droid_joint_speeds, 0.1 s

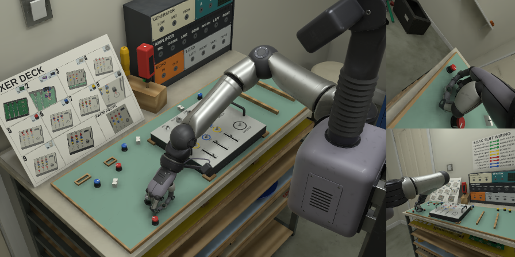R joints 97 23 62 101 -82 -27 -9, 434 98 13, 0 0 -100, 18 98 0, 6, tips 15 25 90, 16 51 92, 6 37 54, -8 34 49. Torso joints 723. Base. Camera -80 752 970, 42 -65 -64, -84 -54 0

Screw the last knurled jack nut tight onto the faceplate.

[0.15, 0.36, 0.39, 0.01, 0.60, -0.59, -0.66, 1.00, 0.000, 0.000, 0.000, 0.000, 0.000, 0.000, 0.000, 0.000, 0.000, 0.000, 0.000, 0.000, 0.000, 0.000, 0.000, 0.00]
